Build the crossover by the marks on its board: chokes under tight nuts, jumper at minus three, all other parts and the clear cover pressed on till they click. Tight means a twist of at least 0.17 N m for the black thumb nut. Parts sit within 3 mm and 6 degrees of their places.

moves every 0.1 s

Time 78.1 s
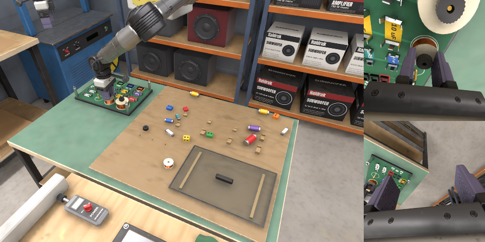C541 R337614564500600500468500595094e328569646 L414674495500600500470500405029e471577467

L500500500500475500500
L500500500500452500500e502503499
L500500500500440500500
L500499500500438500500
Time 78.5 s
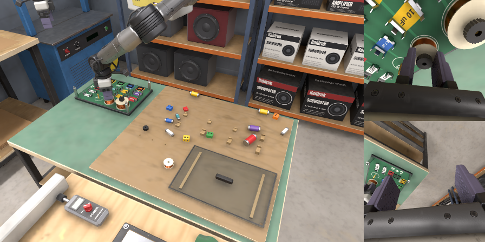C541 R337614564500600500468500595094e328569646 L414674495500600500535500406029e472578467

L500499500500437500500
L500500500500437500500e504506499
L500501500500437500500
L500500500500438500500
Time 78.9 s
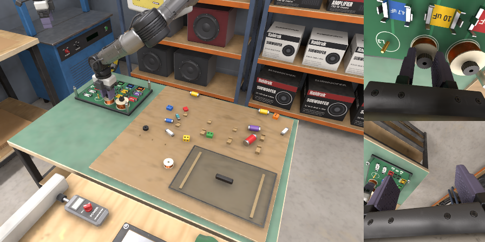C541 R337614564500600500468500595094e328569646 L414674495500600500595500468029e475581466

L501500500500438500500
L500500500500437500500e506509499
L500501500500437500500
L499500500500437500500
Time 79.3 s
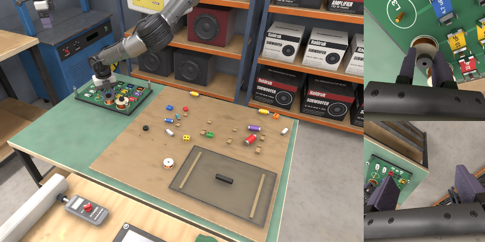C541 R337614564500600500468500595094e328569646 L414674495500600500585500553029e478586466

L501500500500437500500e505510500
L500500500500438500500
L500500500500438500500
L500500500500437500500e507511500
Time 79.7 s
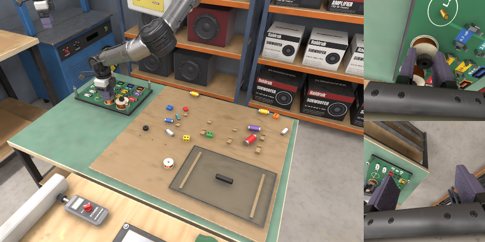C541 R337614564500600500468500595094e328569646 L414674495500600500512500599029e480590466

L500500501500437500500
L500500500500437500500
L500500500500437500500e507512501
L501500500500438500500
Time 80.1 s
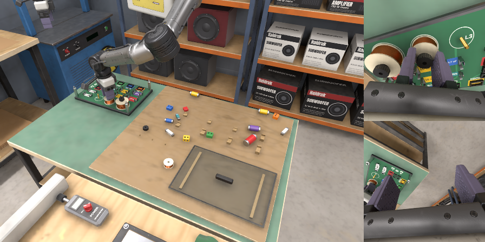C541 R337614564500600500468500595094e328569646 L414674495500600500430500572029e483595466

L500500500500438500500e506512502
L500500500500437500500
L500500500500437500500e506513503
L500500500500437500500
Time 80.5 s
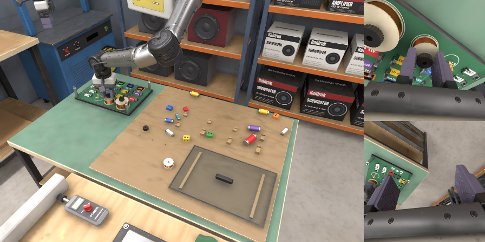C541 R337614564500600500468500595094e328569646 L414674495500600500400500491029e486601467

L500500500500438500500e507513503
L500500500500442501471
L500500500500462500500
L500501500500484500500
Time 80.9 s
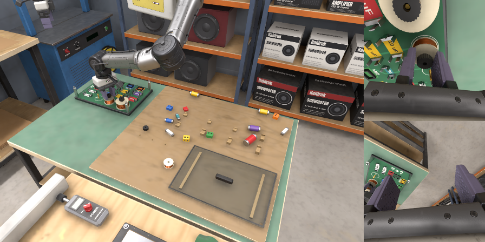C541 R337614564500600500468500595094e328569646 L414674495500600500427500431029e489606468

hold
hold
hold
L500500500500504500500
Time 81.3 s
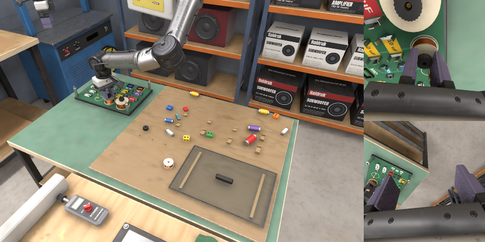C541 R337614564500600500468500595094e328569646 L414674495500600500428500431023e488606469

L500500500500524500500e497492497
L500500501500545500500
L500500501500556500500
L500500501500558500500e494485496
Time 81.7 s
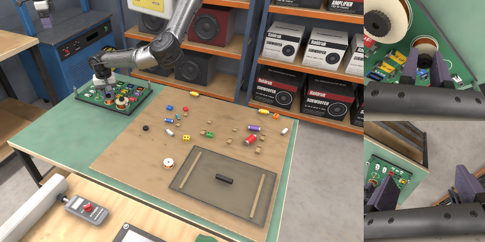C541 R337614564500600500468500595094e328569646 L414674495500600500401500486023e487603467

L500500501500559500500
L500500501500559500500
L500500501500558500500e493486498
L501500501500558500500
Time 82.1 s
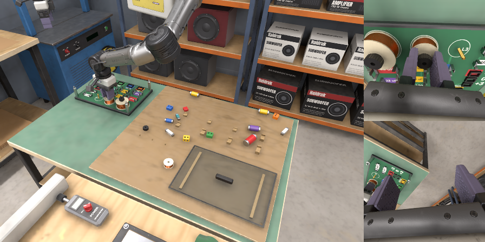C541 R337614564500600500468500595094e328569646 L414674495500600500423500563023e484597466

L501500501500558500500
L501500501500559500500e492488499
L501500500500559500500
L501500500500559500500
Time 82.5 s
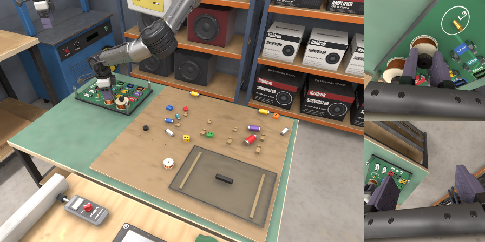C541 R337614564500600500468500595094e328569646 L414674495500600500495500600023e481592466

L501500500500559500500e493489500
L501500500500558500500
L501500500500558500500
L501500500500559500500e493488500
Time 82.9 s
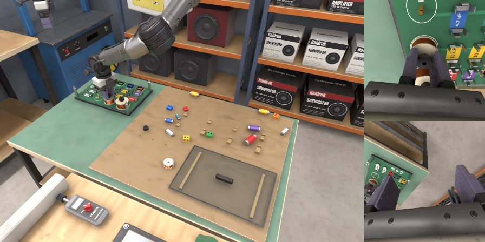C541 R337614564500600500468500595094e328569646 L414674495500600500570500571023e479588466

L501500500500559500500
L501500500500558500500
L500500500500559500500
L500500500499559500500e494490501
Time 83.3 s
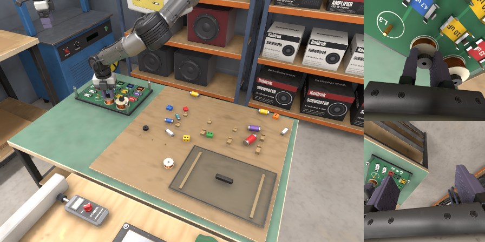C541 R337614564500600500468500595094e328569646 L414674495500600500600500496023e477584466

L500500500499559500500
L500500500500558500500
L500500500500558500500e493492502
L500500500500559500500
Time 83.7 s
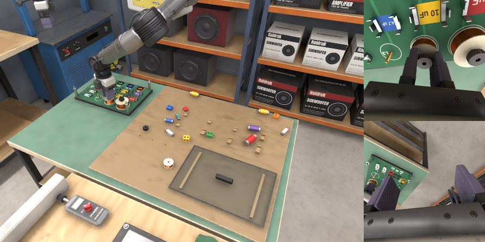C541 R337614564500600500468500595094e328569646 L414674495500600500564500424023e474581466

L500500500500559500500
L500500500500559500500e494492502
L500500500500559500500
L500500500500555500500
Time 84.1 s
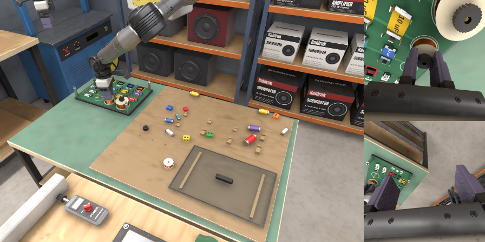C541 R337614564500600500468500595094e328569646 L414674495500600500497500400023e472577467

L500500500500535500500
L500500500500514500500
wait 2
L500500500500500500510
L500500500500500500506
hold
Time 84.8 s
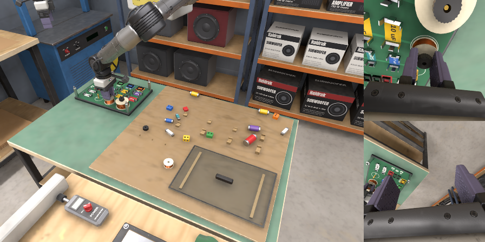C541 R337614564500600500468500595094e328569646 L414674495500600500466500406023e472577467

hold
hold
hold
hold
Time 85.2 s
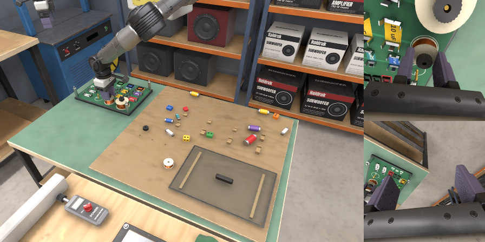C541 R337614564500600500468500595094e328569646 L414674495500600500466500406032e472577467

hold
L500500500500496500500
L500500500500477500500e500501500
L500500500500456500500
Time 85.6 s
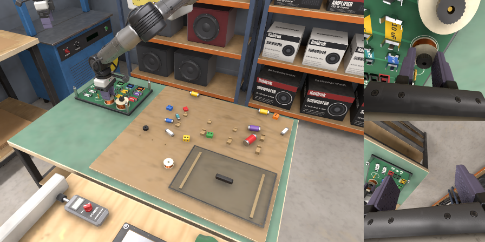C541 R337614564500600500468500595094e328569646 L414674495500600500478500403029e472577467

L500500500500444500500
L500500500500442500500e503505499
L500500500500441500500
L499500500500441500500
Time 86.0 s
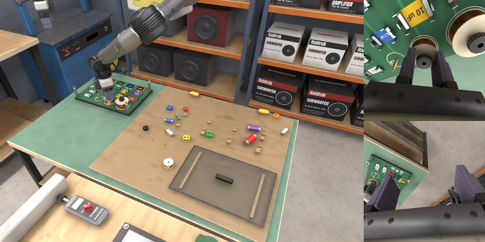C541 R337614564500600500468500595094e328569646 L414674495500600500555500416029e473579466

L500501500500441500500
L501500500500442500500e505508499
L500500501500442500500
L500500500500442500500e505506499
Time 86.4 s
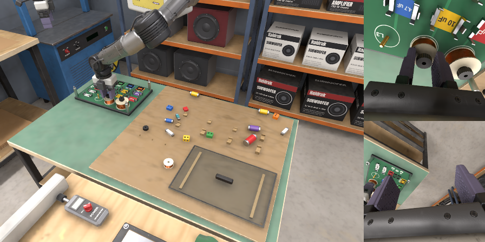C541 R337614564500600500468500595094e328569646 L414674495500600500597500474029e476583466

L500501500500441500500
L501500500500441500500
L500500500500441500500e504509500
L500500500500441500500
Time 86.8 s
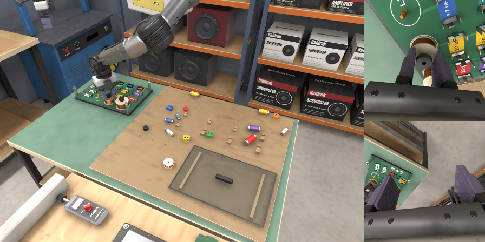C541 R337614564500600500468500595094e328569646 L414674495500600500578500562029e478587466

L499499500500442500500
L500500500500442500500e506510500
L500501500500442500500
L500500500500441500500
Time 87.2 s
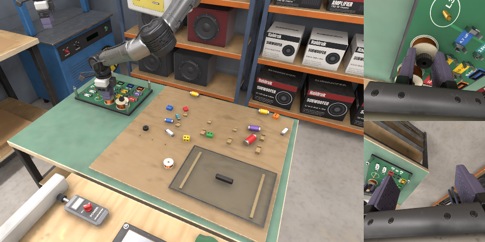C541 R337614564500600500468500595094e328569646 L414674495500600500507500600029e481591466

L500500500500441500500e507510500
L500500500500442500500
L500500500500442500500
L501500500500441500500e507511501
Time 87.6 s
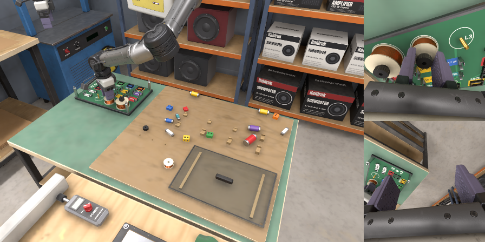C541 R337614564500600500468500595094e328569646 L414674495500600500431500572029e483596466

L500500500500441501500
L499500500500441501500
L500501501500442500500e506513503
L501500500500442500500
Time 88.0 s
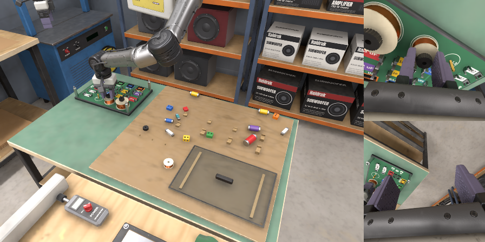C541 R337614564500600500468500595094e328569646 L414674495500600500400500498029e486601467

L500500499500442500500e506511503
L500500500500445500471
L500500500500464500500
hold
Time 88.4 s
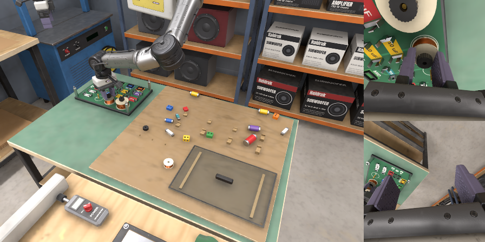C541 R337614564500600500468500595094e328569646 L414674495500600500426500433029e488606468

L500500500500498500500
hold
L500500501500500500500
hold
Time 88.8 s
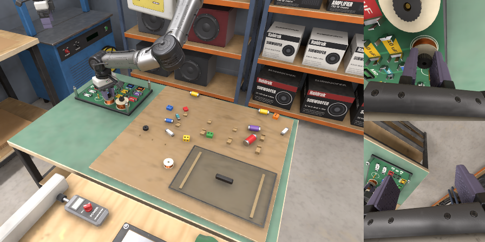C541 R337614564500600500468500595094e328569646 L414674495500600500427500431023e488606468

hold
L500500500500504500500
L500500501500523500500
L500500501500544500500e494488496
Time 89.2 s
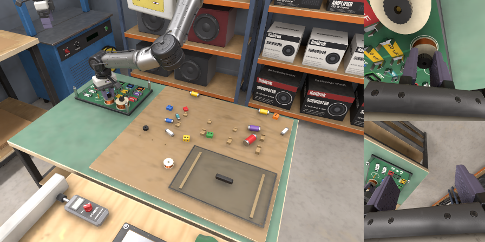C541 R337614564500600500468500595094e328569646 L414674495500600500415500448023e488605468

L500500501500556500500
L500500501500559500500
L500500501500559500500e493485497
L500500501500559500500
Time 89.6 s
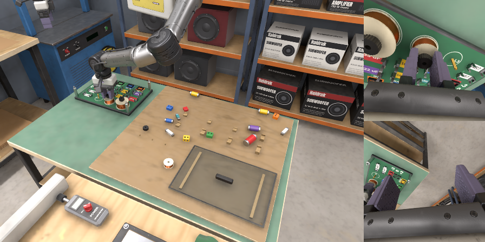C541 R337614564500600500468500595094e328569646 L414674495500600500404500528023e485600467

L500500501500558500500
L501500501500558500500e493487498
L501500501500559500500
L501500501500559500500
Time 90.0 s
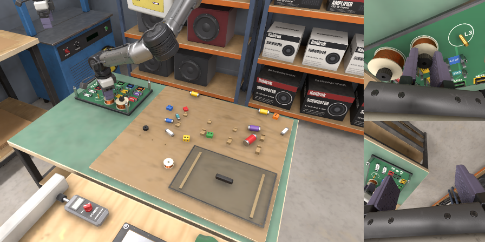C541 R337614564500600500468500595094e328569646 L414674495500600500456500590023e483594466

L501500501500559500500e494488499
L501500500500558500500
L501500500500558500500
L501500500500559500500e493488500
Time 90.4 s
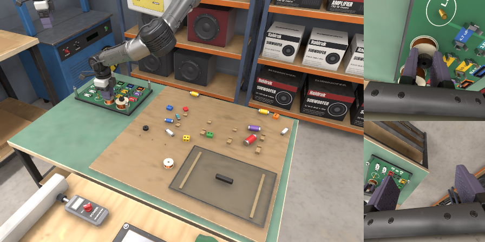C541 R337614564500600500468500595094e328569646 L414674495500600500536500593023e480590466

L501500500500559500500
L501500500500559500500
L501500500500558500500e492490501
L501500500500559500500
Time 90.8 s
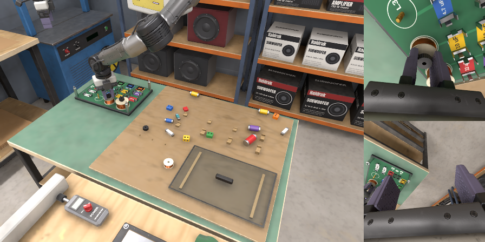C541 R337614564500600500468500595094e328569646 L414674495500600500593500536023e477586466

L500500500499559500500
L500500500499559500500
L500500500499558500500e492490502
L500500500500558500500
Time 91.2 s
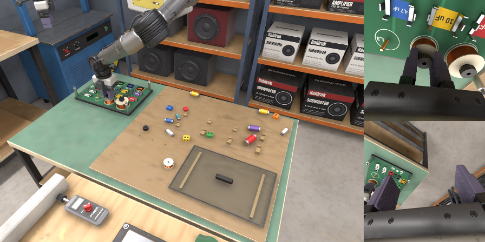C541 R337614564500600500468500595094e328569646 L414674495500600500590500456023e475582466

L500500500500559500500
L500500500500559500500e493491502
L500500500500559500500
L500501500500559500500
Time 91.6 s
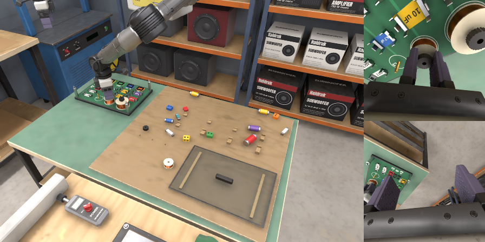C541 R337614564500600500468500595094e328569646 L414674495500600500527500404023e473578467

L500501500500559500500
L500501500500554500500e495493502
L499500500500535500500
L500500500500515500500
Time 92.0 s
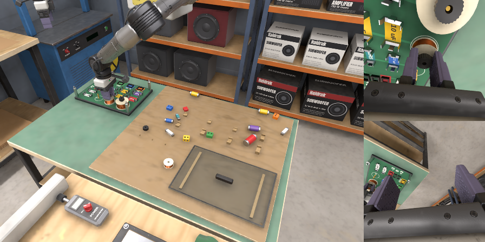C541 R337614564500600500468500595094e328569646 L414674495500600500466500406023e471576467

hold
hold
L500500500500499500510
L499500500500499500506
hold
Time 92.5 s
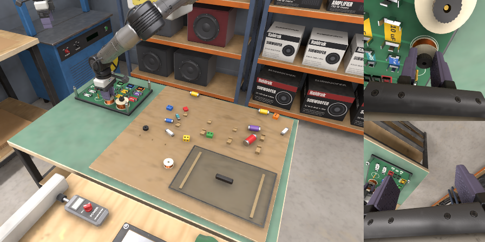C541 R337614564500600500468500595094e328569646 L414674495500600500466500406029e471576467

hold
L500500500500497500500
L501500500500477500500
L501500500500456500500
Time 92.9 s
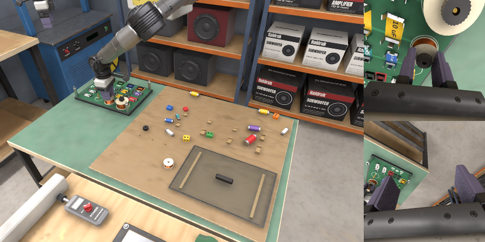C541 R337614564500600500468500595094e328569646 L414674495500600500486500401029e471577467

L500500500500444500500e503506499
L500501500500442500500
L500500500500441500500
L501500500500441500500e506507498
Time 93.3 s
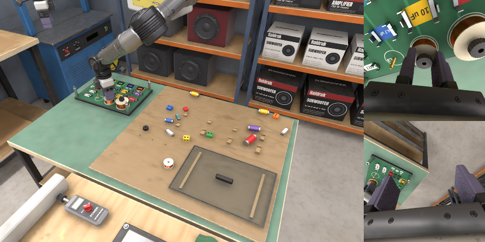C541 R337614564500600500468500595094e328569646 L414674495500600500563500422029e473580466

L500500500500441500500
L500500500500441500500
L500500501500442500500e505508499
L500500500500442500500
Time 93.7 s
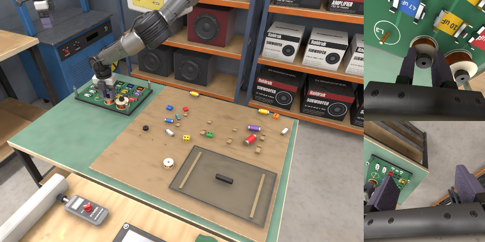C541 R337614564500600500468500595094e328569646 L414674495500600500600500494029e476583466

L499500500500441500500e503508500
L500501500500441500500
L500500500500442500500
L500500500500442500500e505510500
